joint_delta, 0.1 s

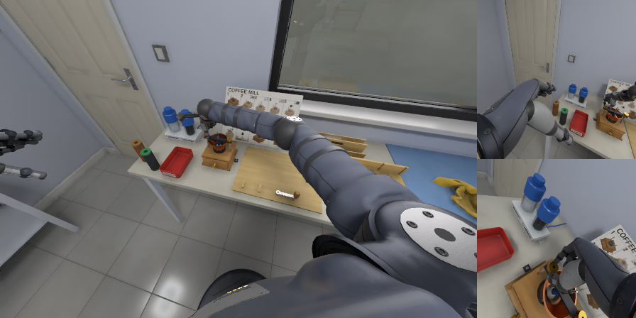R joints 75 17 -80 55 46 -61 54, 745 -138 160, 0 0 -100, 99 -15 0, 13, tips 17 28 124, 15 66 126, 7 45 70, -10 42 61, -21 41 56. L joints 21 55 9 115 79 -62 39, 542 296 401, 28 -70 -65, -95 -12 -28, 96, tips 15 12 123, 21 -106 124, 4 -106 125, -13 -107 122, -28 -104 102. Torso joints 783. Base. Head -24 49. Camera 122 -32 672, 60 -27 -75, -41 -91 0

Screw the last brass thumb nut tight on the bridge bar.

R500500500500500500500505t494497500i505502500m500500500r500500500l500500500 B500500500
